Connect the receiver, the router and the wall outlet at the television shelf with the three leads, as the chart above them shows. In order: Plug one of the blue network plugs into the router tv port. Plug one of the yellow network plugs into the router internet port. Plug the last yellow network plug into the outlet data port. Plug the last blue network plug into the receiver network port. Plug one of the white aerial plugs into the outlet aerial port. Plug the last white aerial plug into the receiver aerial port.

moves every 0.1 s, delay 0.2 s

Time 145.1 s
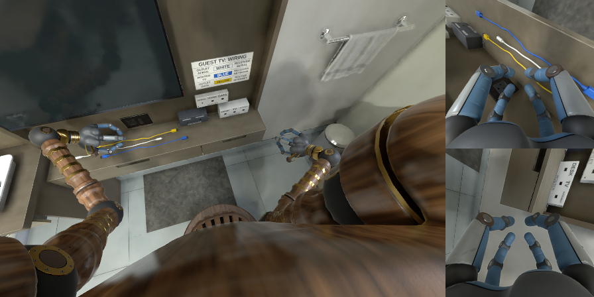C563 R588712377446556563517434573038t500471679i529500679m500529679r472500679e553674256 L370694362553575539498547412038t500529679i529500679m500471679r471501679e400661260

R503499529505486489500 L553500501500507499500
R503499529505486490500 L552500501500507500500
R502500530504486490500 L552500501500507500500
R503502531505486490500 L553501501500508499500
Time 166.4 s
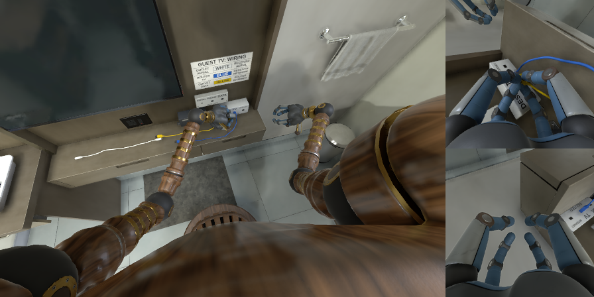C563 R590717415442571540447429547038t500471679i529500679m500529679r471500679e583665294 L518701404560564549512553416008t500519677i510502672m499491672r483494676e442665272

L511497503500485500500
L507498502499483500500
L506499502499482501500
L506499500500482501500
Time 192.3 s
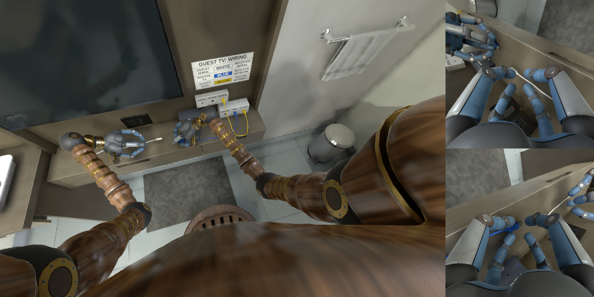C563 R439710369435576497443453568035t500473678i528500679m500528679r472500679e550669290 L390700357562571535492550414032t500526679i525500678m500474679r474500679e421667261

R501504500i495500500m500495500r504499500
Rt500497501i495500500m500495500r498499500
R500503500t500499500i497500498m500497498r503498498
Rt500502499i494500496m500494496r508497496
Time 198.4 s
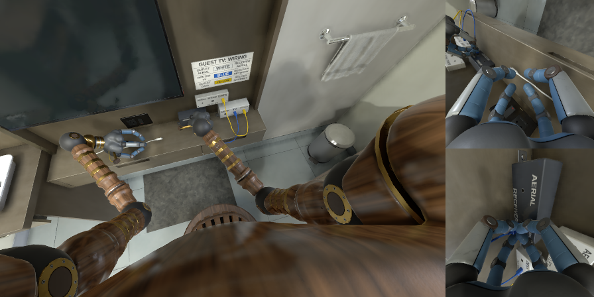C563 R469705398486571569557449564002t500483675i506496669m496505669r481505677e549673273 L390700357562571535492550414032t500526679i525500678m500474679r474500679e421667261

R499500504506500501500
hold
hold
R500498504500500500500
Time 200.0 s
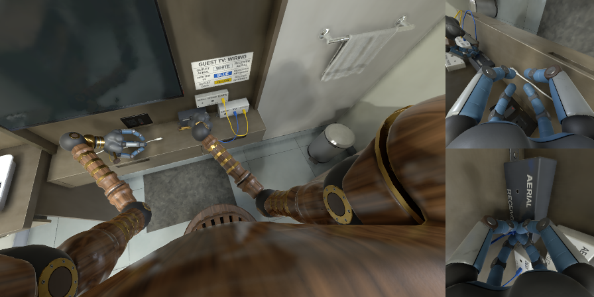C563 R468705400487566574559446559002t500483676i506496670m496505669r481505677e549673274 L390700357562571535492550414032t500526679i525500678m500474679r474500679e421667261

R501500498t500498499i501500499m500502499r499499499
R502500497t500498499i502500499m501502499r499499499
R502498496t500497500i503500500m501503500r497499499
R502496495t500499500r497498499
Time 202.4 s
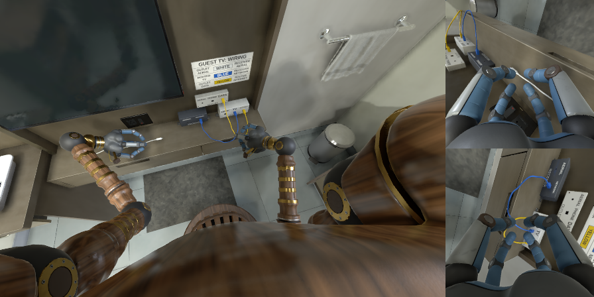C563 R534695367444563554514444581032t500475679i525500679m500526679r475500679e563670229 L390700357562571535492550414032t500526679i525500678m500474679r474500679e421667261

R549501518500484500500
R547502521500485500500
R543504526500486500500
R538507530499487499500
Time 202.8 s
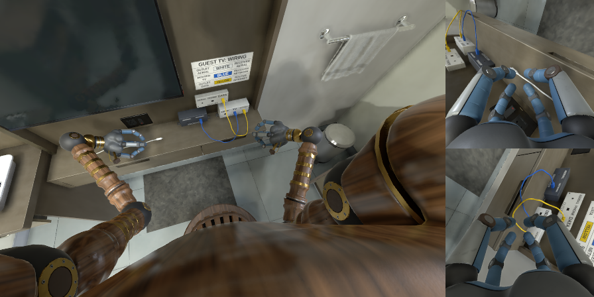C563 R556696373432562540495442581032t500475679i525500679m500526679r475500679e563674255 L390700357562571535492550414032t500526679i525500678m500474679r474500679e421667261

R532510536499488499500 L501496499500502500500
R528512540499490499500 L503493500500504499500
R525513541499491499500 L505493501501506499500
R524513540499491498500 L507494502501508499500e487496503
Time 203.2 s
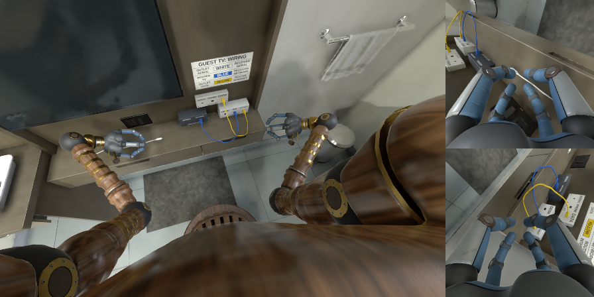C563 R572700386425560527480441578032t500475679i525500679m500526679r475500679e564670288 L390699357562571534490550414032t500526679i525500678m500474679r474500679e420667262

R522512537500492498500 L509498502501509498500e482496500
R520509533500493498500 L508503501501509498500e484496501
R515507525499495497500 L507505500501507499500e489497503
R509503516 L504506500500504499500
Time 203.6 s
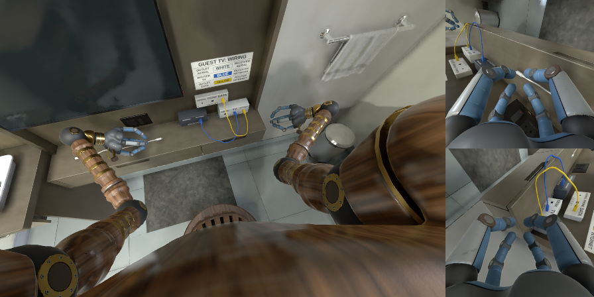C563 R582706402421559517471440574032t500475679i525500679m500526679r475500679e572659312 L394698357568569526481551416032t500526679i525500678m500474679r474500679e415665262

R504501506500499498500 L502504500500502499500
R501499501
hold
hold
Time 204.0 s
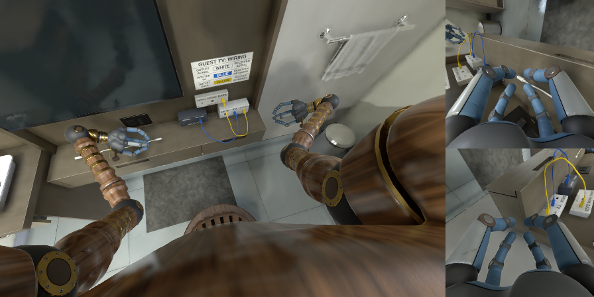C563 R585708408422561513466441573032t500475679i525500679m500526679r475500679e576655318 L396700358570568522476551418032t500526679i525500678m500474679r474500679e413665263

hold
hold
R498499499 L499500499
hold
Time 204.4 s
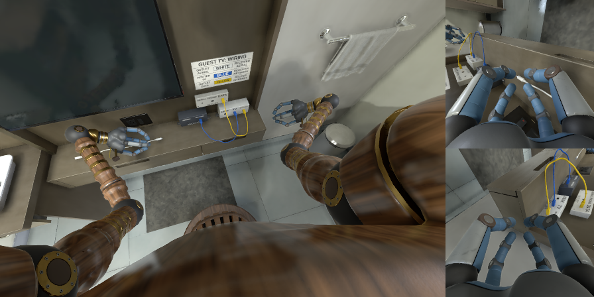C563 R585708408422561513466441573032t500475679i525500679m500526679r475500679e575655318 L396700358570568522476551418032t500526679i525500678m500474679r474500679e413665263

hold
hold
L501500502
L504502507
L508505513
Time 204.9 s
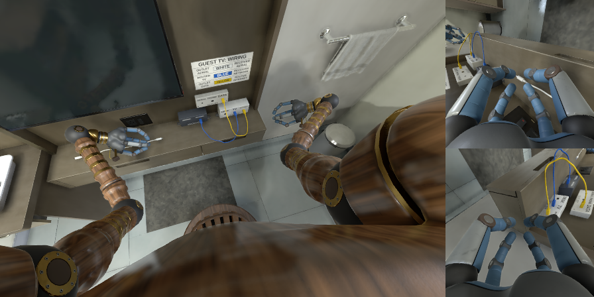C563 R585708408422561513466441573032t500475679i525500679m500526679r475500679e575655317 L396700358570568522476551418032t500526679i525500678m500474679r474500679e413665263

L511507518501498500500
L512508521501496501500
L513509521500496501500
L511509518500497500500
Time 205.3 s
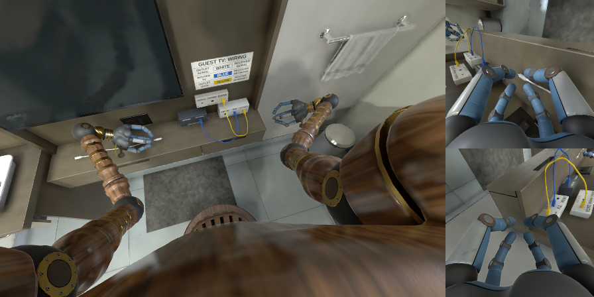C563 R585708408422561513466441573032t500475679i525500679m500526679r475500679e575655317 L401704367569568525479551417032t500526679i525500678m500474679r474500679e414664265

L508509513501499500500
L506509507501502500500
L504508502501503500500t500497500i498500500m500503500r502500500
L502505500500503500500t500495500i496500500m500505500r505500500
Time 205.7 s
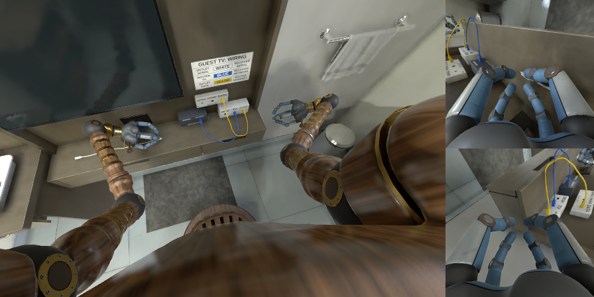C563 R585708408422561513466441573032t500475679i525500679m500526679r475500679e575655317 L405709373569568524478552417032t500526679i525500678m500474679r474500679e414663268

L501503499500503500500
L500502499t500495500i496500500m500505500r505500500
L499502499t500496500i496500500m500505500r505500500
L499501499t500498499i498500499m500503499r503500499
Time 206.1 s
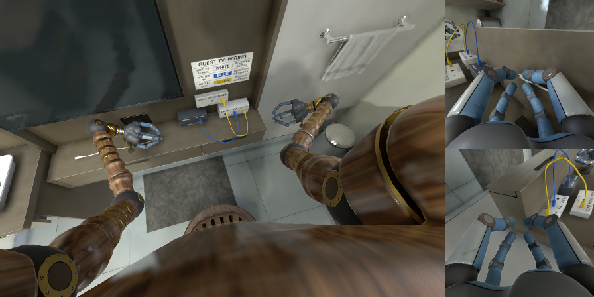C563 R585708408422561513466441573032t500475679i525500679m500526679r475500679e575655317 L405710373570568522476552418023t500521679i522500678m500479679r479500679e413662270

L500501498t500496498i494500497m500507497r507500497
L501500495500501501500
L501500491500503501500m500504498
L502499485500506501500
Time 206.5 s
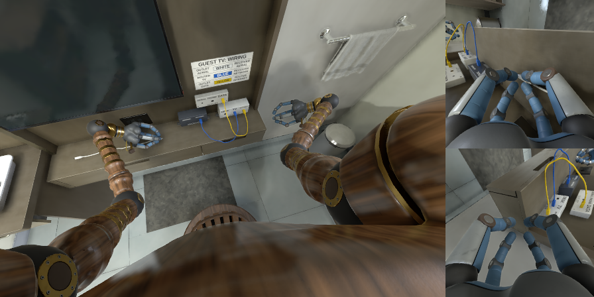C563 R585708408422561513466441573032t500475679i525500679m500526679r475500679e575655317 L405711372570568522475552418013t500518678i516500676m500485677r483498678e414662269

L503499480500508501500
L503499477500509501500t500497499
L503500475500509501500m500501500
L504499475499509501500i499500500
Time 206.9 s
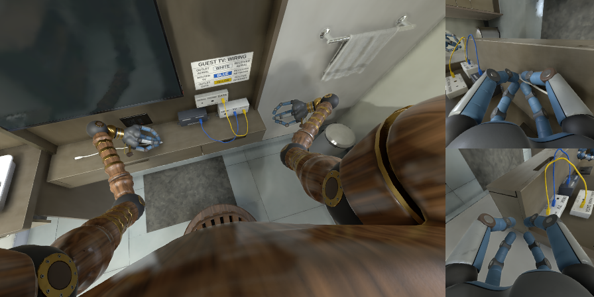C563 R585708408422561513466441573032t500475679i525500679m500526679r475500679e575655317 L406711364570570514465551422012t500518678i515500676m500487676r483498678e414664266

L504499477499509501500e497502492
L503499480500508501500e489501489
L502499482500507501500e484500487
L501499484500506501500e484499488
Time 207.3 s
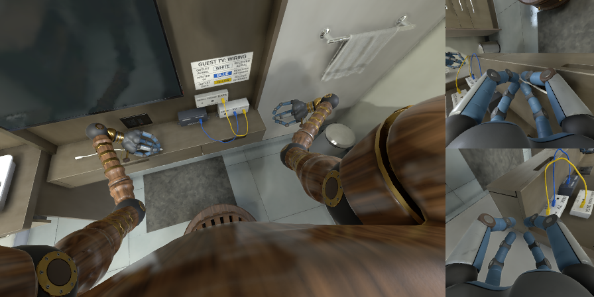C563 R585708408422561513466441573032t500475679i525500679m500526679r475500679e575655317 L408711354570571505454550427011t500517678i514500676m500487676r483497678e414665261

L501500487499505500500e487499491
L501499490501503499500e492500493
L500498494505502499500t500501499i504500501m500496501r500503499e499502492
L500498495510501498500t500506500i508500502m500490502r494503500
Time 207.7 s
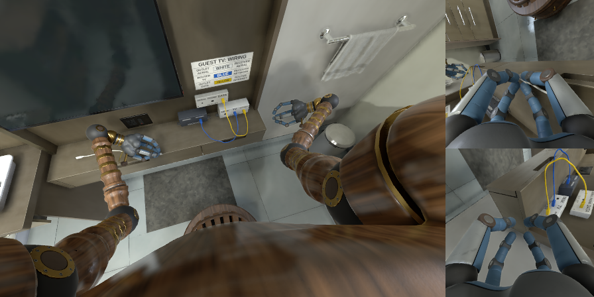C563 R585708408422561513466441573032t500475679i525500679m500526679r475500679e575655317 L409711348569572500449550430011t500517678i514500676m500487676r483497678e409666256

L500500495514500497500t500507501i510500503m500488503r492502501
L499501495514500497500t500507501r492502501
Lt500503500m500495501r495500501
L500499498502500500500t500501500
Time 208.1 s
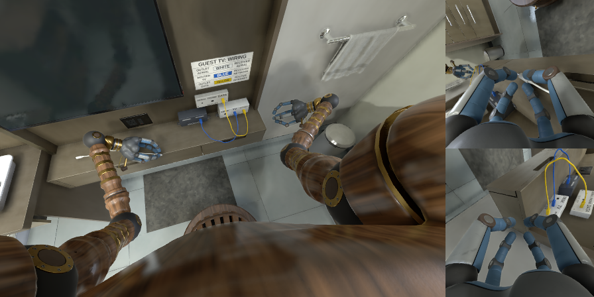C563 R585707408422561513466441573032t500475679i525500679m500526679r475500679e575655318 L409710347572568514450564442030t500525679i524500679m500476679r475500678e414668250

L500500499
Lr501500500
hold
hold
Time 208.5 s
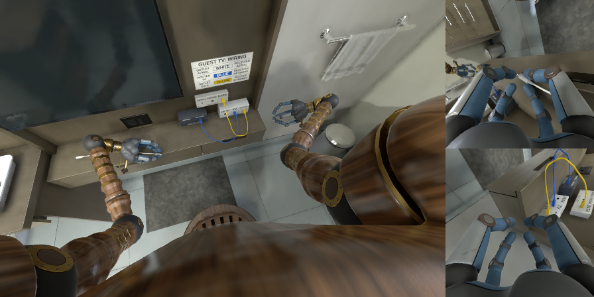C563 R585708408422561513466441573032t500475679i525500679m500526679r475500679e575655317 L409711347572568514450564442031t500525679i524500679m500475679r474500679e414669249

L499501498504503498500
L498503498509506497500t500498500i498500500m500502500r501500500
L497504498512507496500t500495500i495501500m500505500r504500500
L497503498512507496500t500495500r504500500
L498503498508504497500t500495500i495500500m500505500r505500500
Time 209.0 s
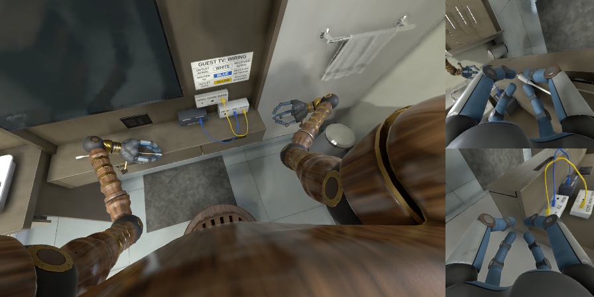C563 R585708408422561513466441573032t500475679i525500679m500526679r475500679e575655317 L408711346575565515449571451029t500524679i524500679m500476679r475500679e414669249

L499502498t500495500i495500500m500505500r498500500
L500501498t500499499i498500499m500502499r502501499
L501501499t500497498i494500497m500505497r507502497
L500501499t500499498i496500497
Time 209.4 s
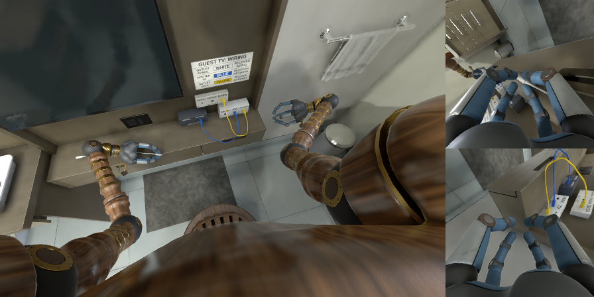C563 R585708408422561513466441573032t500475679i525500679m500526679r475500679e575655318 L408713346578560518449577461017t500518679i518500679m500482679r477498679e413669249

Lt500497499i496500498m500504498
Lt500498499i499500499m500501499r504503498
L500500499r503504499
Li501500500
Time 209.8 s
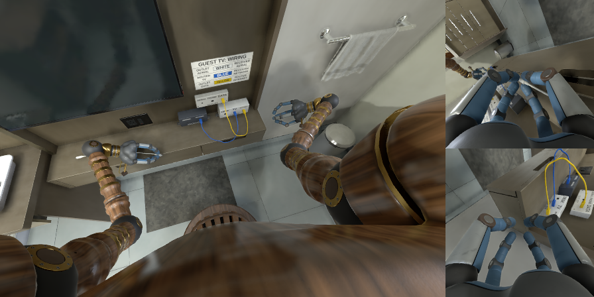C563 R585708408422561513466441573032t500475679i525500679m500526679r475500679e575655318 L408713346578560518449577461013t500518678i514500676m500486676r481497678e413669249

L500498500499499500500m500500501
L501495502498497500500
L502490504496493499500
L503486507494489498500
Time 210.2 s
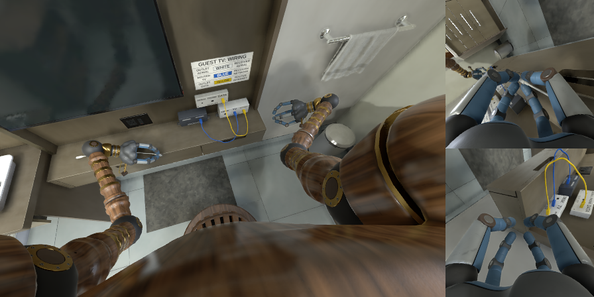C563 R585708408422561513466441573032t500475679i525500679m500526679r475500679e575655318 L408712346578561518450576459014t500519678i514500676m500485676r480498678e414669248

L505484514492487498500
L507484521492487498500
L508486530493488498500
L510488538493489498500t500496499i498500500m500501499r505504498
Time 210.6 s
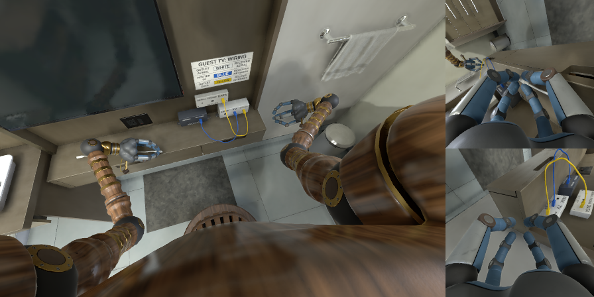C563 R585707408422561513466441573032t500475679i525500679m500526679r475500679e575655318 L410706353575561525461571442014t500519678i514500676m500486677r480498678e415669249

L512489540493489499500t500496498r506504497
L515489538493488499500i498500499m500502499
L521488530493487498500
L526487522493486498500i499500499
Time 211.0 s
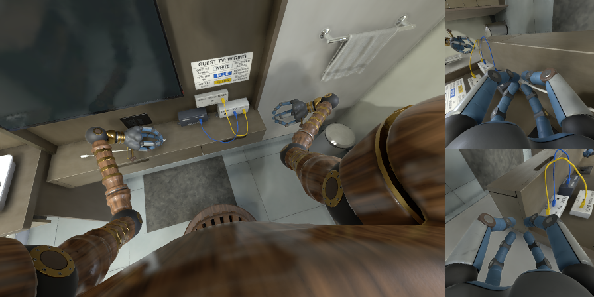C563 R585708408422561513466441573032t500475679i525500679m500526679r475500679e575655317 L415702368572563529472565430013t500519679i513500676m500486676r481498678e412666256

L532486515493486499500r505505497
L536485511493487499500
L538484510495491499500
L540484510498495499500
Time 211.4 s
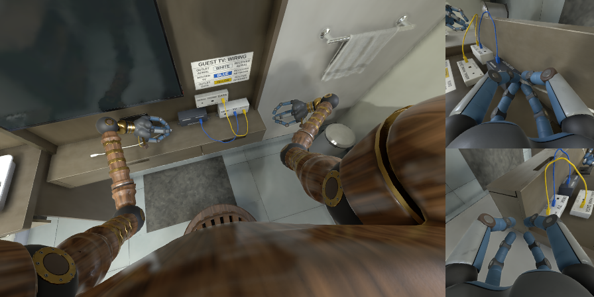C563 R585708408422561513466441573032t500475679i525500679m500526679r475500679e575655317 L427696378566565536489556418012t500519678i512500676m500487676r481498678e417668257

L541483509
L542483508500499499500
L542483505i500500501m500499500r504504498
L541483503501499499500t500498499i502500501m500498501r503504499
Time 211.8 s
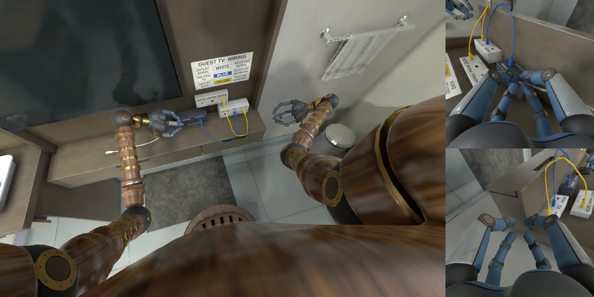C563 R585708408422561513466441573032t500475679i525500679m500526679r475500679e575655317 L445689383564567538495553415012t500519678i512500676m500487676r481498678e422668258

L535486503501496499500
L527489505501493500500t500497499
L517493506500489500500
L508495508500484499500
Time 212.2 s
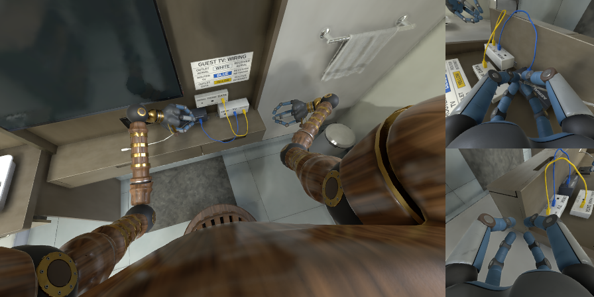C563 R585708408422561513466441573032t500475679i525500679m500526679r475500679e575655317 L462683386563566541499553415014t500519679i514500677m500486677r480499678e426669258

L505496509501482499500
L504497508501482500500
L504498506501482500500
L504497505501481500500t500496498i498500500m500501500r505503498
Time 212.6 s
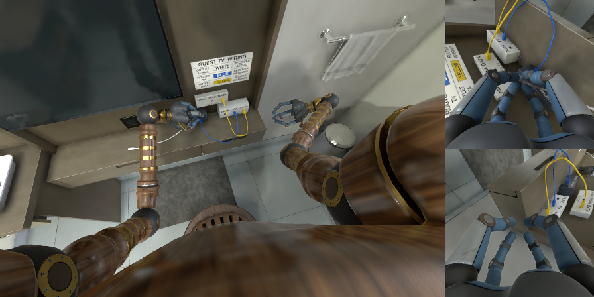C563 R585708408422561513466441573032t500475679i525500679m500526679r475500679e575655317 L466681390552566554519553417014t500519679i514500677m500486677r480499678e431670253

L506497504500481500500i498500499m500502499r506504497
L506497504500481500500t500495498
L506498503501482500500
L506497502501482500500
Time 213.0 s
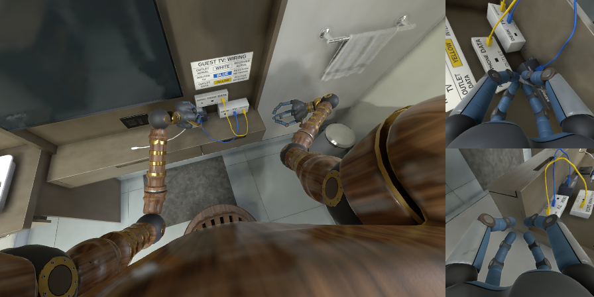C563 R585708408422561513466441573032t500475679i525500679m500526679r475500679e575655317 L467680394534566566542553426013t500519679i513500676m500486677r480499678e435672250

L507497502501481500500
L507498502500481501500
L507498502500482501500
L507497502500482500500
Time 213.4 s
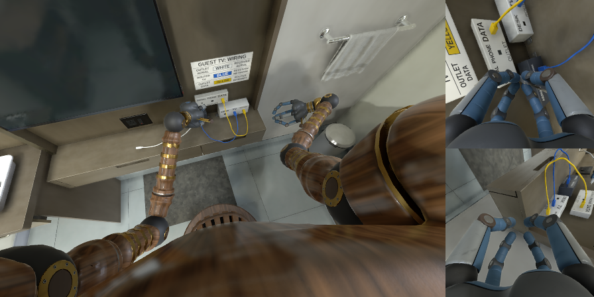C563 R585708408422561513466441573032t500475679i525500679m500526679r475500679e575655317 L470679396514566574561553441012t500518679i512500676m500487676r480499678e438672250

L507497502500481500500t500497498r505504498e500495518
L508498503500482500500t500496498e499494523
L508501504500483500500
L510502504500484500500r506504497
